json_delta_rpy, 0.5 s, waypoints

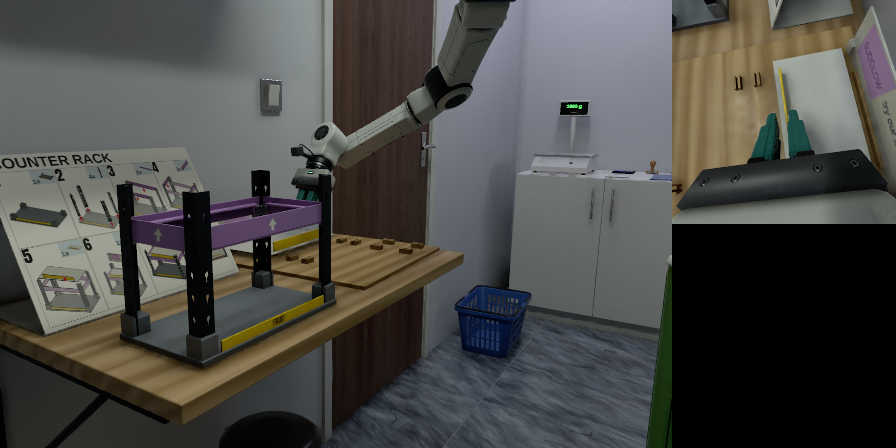R 799 40 93, -13 57 -81, 97 23 0, 16. Base. Camera -191 927 318, 69 -70 -18, -71 -70 0

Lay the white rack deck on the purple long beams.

{"arm": {"position": {"x": -0.9, "y": 6.4, "z": -47.0}, "rotation": {"roll": -0.1, "pitch": 0.1, "yaw": -0.8}}, "base": {"forward": -0.1, "left": -0.1, "turn_left": 0.0}}
